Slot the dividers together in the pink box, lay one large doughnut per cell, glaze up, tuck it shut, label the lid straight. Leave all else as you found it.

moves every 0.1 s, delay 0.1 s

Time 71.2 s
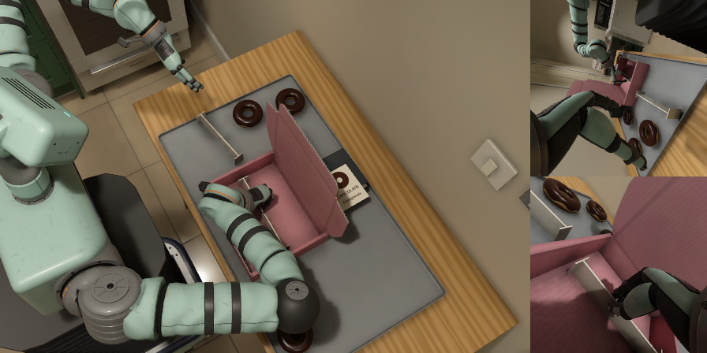C566 R497788363507600499583495556000t513532605i518544605m504543606e511720290 L455754437548587512456512589080t513510603i518411604m503411605e355701463

R500498499t500498500i500502500m500502500 L519480510
R500492499t500498500i500503500m500503500 L521478511501500500500
R500484499t500495500i500506500m500507500 L521479510
R499478499t500490500i500511500m500513500 L515484507
R497475502i500510500m500512499 L509489505
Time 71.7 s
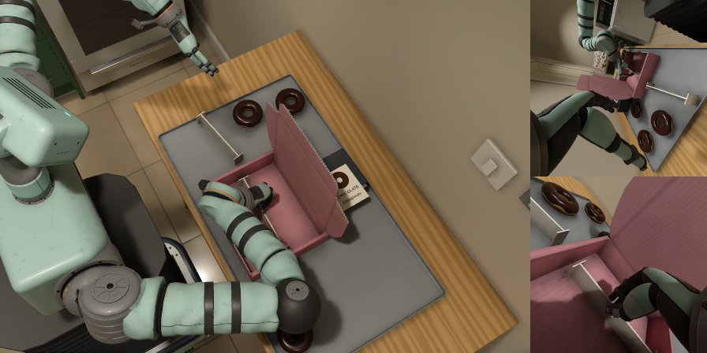C566 R497785363507600499583495556007t513528605i518548605m504547606e511718289 L465745443548587513457511589080t513510603i518411604m503411605e364703466

R490479516498498499500t500495500 L504494502
R482484531496497499500e497487543
R478488539495497499500m500501500
R476492542495496498500i500501500
R475495542496496498500 L499498499
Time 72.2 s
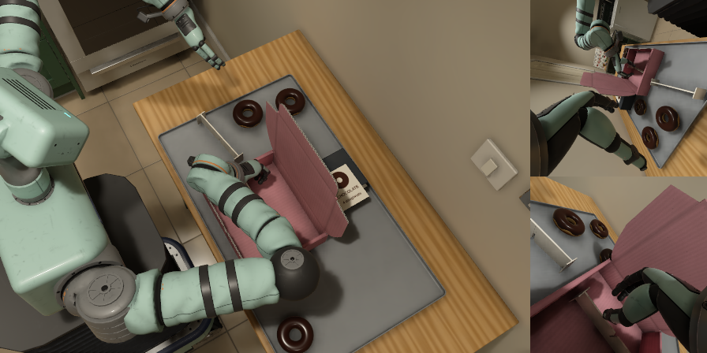C566 R491775375508599494581497559025t513520605i518558605m504559605e509710305 L468742444548587513457511589080t513510603i518411604m503411605e366704466

R476498540496496498500
R476501540496495498500
R476503540496496498500
R476505540496496498500
R476505540497496499500
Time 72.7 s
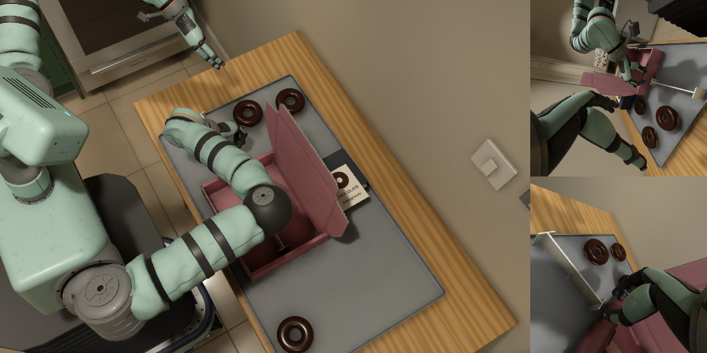C566 R478776399513598485576500565026t513520605i518559605m503559605e498711333 L468742444548587513456511589080t513510603i518411604m503411605e366704466

R479503535498496499500
R484502527499497498500
R491505514499498499500
R497507504
R500505500
